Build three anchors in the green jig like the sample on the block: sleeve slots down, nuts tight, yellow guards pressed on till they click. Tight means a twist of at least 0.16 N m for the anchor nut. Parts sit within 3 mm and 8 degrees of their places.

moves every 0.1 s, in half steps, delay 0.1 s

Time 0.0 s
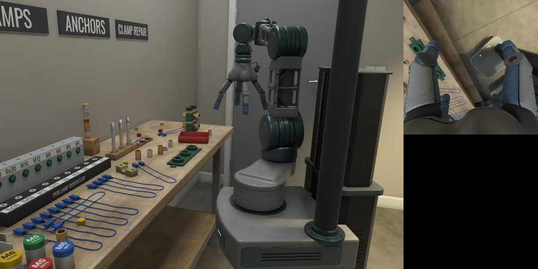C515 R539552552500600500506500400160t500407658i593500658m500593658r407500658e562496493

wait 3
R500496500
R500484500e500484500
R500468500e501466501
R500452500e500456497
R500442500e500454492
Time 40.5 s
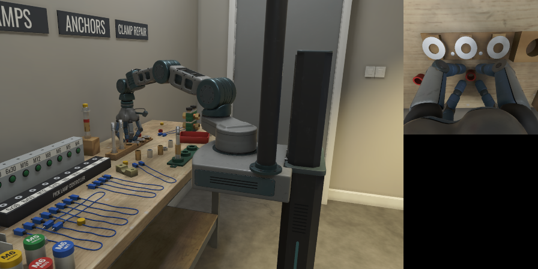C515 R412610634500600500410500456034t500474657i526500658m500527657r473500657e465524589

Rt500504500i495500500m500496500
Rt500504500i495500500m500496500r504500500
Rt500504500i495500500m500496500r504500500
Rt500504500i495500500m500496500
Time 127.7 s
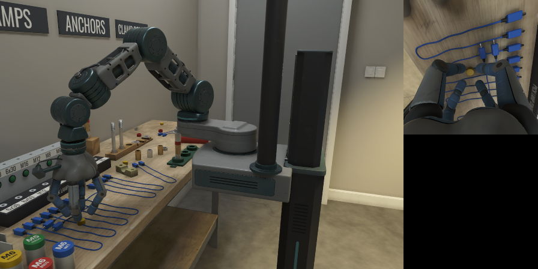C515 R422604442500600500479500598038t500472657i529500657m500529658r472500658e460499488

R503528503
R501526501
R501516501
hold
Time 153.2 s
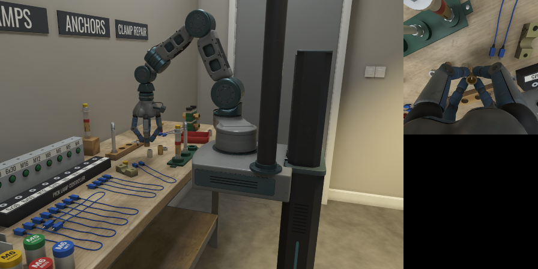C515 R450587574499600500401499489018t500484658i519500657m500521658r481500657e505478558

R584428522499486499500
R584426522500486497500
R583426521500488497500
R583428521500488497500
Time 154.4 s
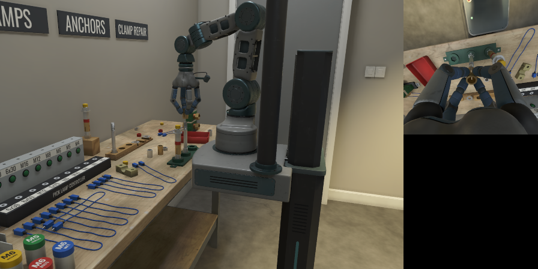C515 R485563582500600500404500471018t500484658i519500657m500521658r481500657e544474548

hold
R500502500
hold
R500500500
hold
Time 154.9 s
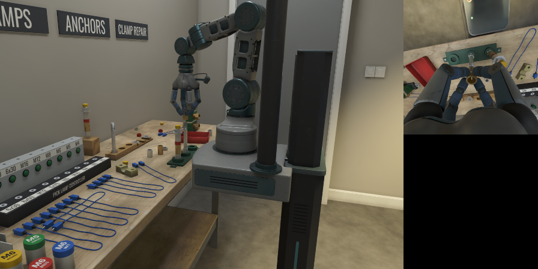C515 R485564582500600500404500471018t500484658i519500657m500521658r481500657e543474548

hold
R499506499
R499514499
R499518501
R499520501
R500528500
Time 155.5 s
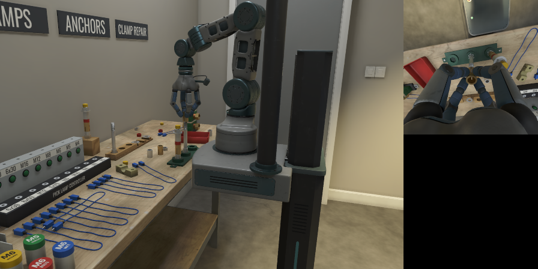C515 R485567582501600500404501471018t500484658i519500657m500521658r481500657e542474549

R501540499
R500558500
R500576500
R500586500e456504532
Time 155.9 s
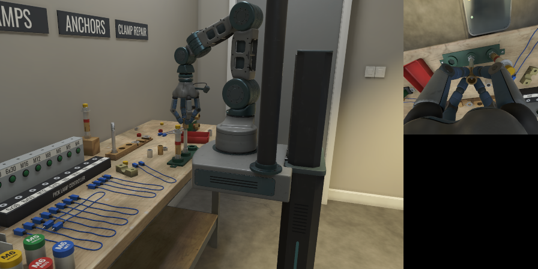C515 R485577582501600500404501471018t500484658i519500657m500521658r481500657e536474552

R500586500e454510536
R503570500
R500550500t500506497i492501496m500490495r509501495
R499524499t500502499i497500499m500496499r503500499
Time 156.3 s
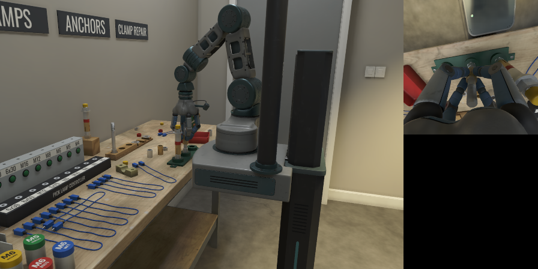C515 R485593582501600500404501471018t500484658i519500657m500521658r481500657e527476558

Rt500499500i501500500m500501500r499500500
R500500500t500497500i503500500m500503500r497500500
Rt500495500i505500500m500505500r495500500
Rt500487499i512500499m500511499r488500499
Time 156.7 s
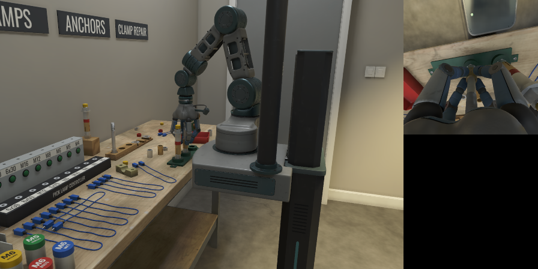C515 R485595582500600500404500471023t500481658i521500657m500523658r479500657e526476559

Rt500489500i509500500m500508500r491500500
Rt500493500i505500500m500504500r495500500
Rt500499500
Rm500499500
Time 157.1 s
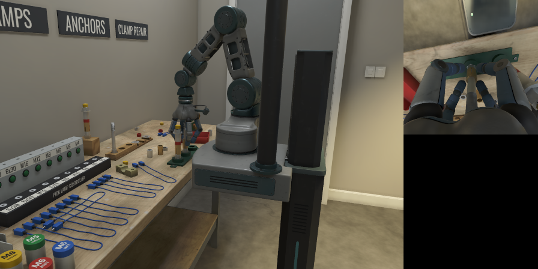C515 R485595582500600500404500471041t500470657i530500657m500530658r471500657e526476559

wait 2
R500482500t500502499i497500499m500496498r503500499
R500462500t500505498i493500498m500491497r508500498
R501434499t500501499i498500499m500497499r502500499
R499412499500498500500t500503499i495500498m500495498r505500498
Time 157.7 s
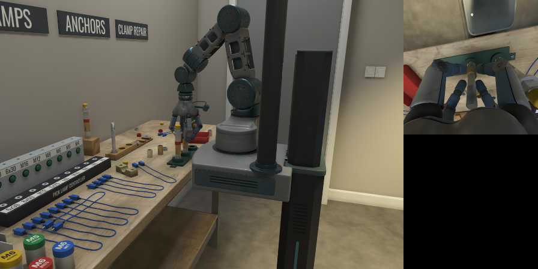C515 R485588582500600500404500471032t500474656i526500656m500524656r475500656e532475555

R489398500t500498502i503500502m500504502r496500502
R474398498499496499500r496500502
R446418493499496499500t500498501i503500502
R419444489499494499500
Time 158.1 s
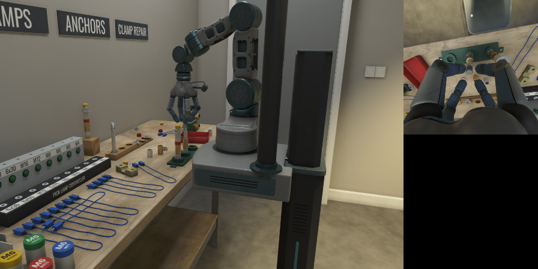C515 R480568582500600500405500469037t500472658i528500657m500527657r472500657e538474551

R398472488500494500500m500501500
R388492487500492500500
R384500486500492500500
R384502486500492500500
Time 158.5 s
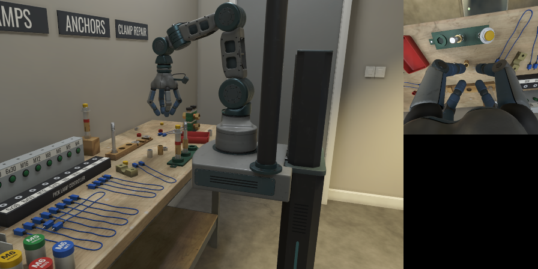C515 R457564579501600500407501464037t500472657i528500658m500528657r472500658e520475556

R385502487501494501500
R386500486501494501500e404524511
R386500486500492503500
R388502484500492503500
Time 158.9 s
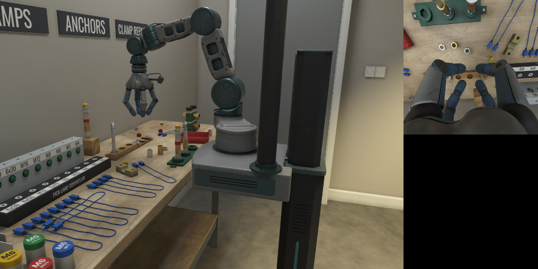C515 R433564577501600500409501459038t500472657i528500658m500528657r472500658e499479558

R389502486501494501500
R399502487500494500500
R425508492
R452514495500496503500
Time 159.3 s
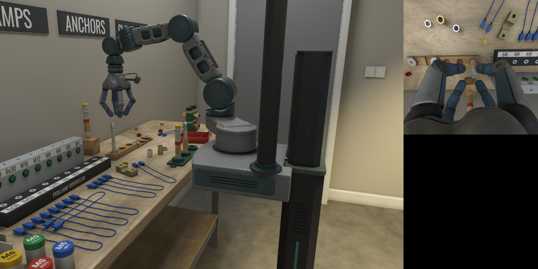C515 R413565575501600499411501455038t500472657i528500658m500528657r472500658e481485558

R477516498
R493514499
R500510500
hold
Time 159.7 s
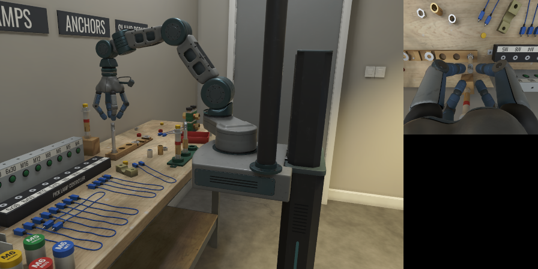C515 R410568575500600500411500454038t500472657i528500658m500528657r472500658e478487558

hold
hold
R500512500
R500526500
R501542501
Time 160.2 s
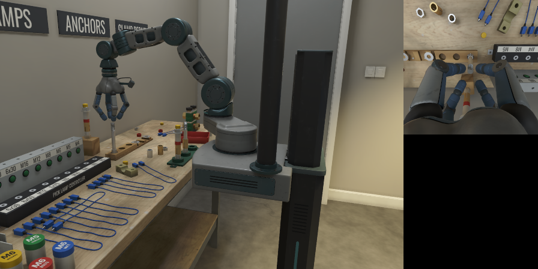C515 R410570574500600500411500454038t500472657i528500658m500528657r472500658e477487558

R501554501
R500560500
R500558500
R501546501
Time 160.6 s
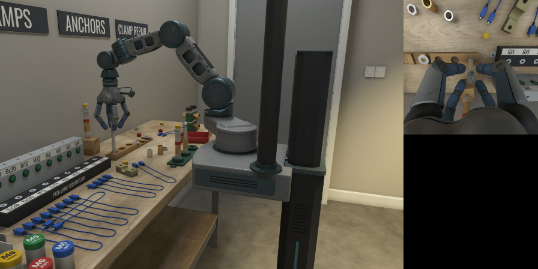C515 R410581575500600500411500454038t500472657i528500658m500528657r472500658e475490559

R501532501
R500516500
R500506500
hold
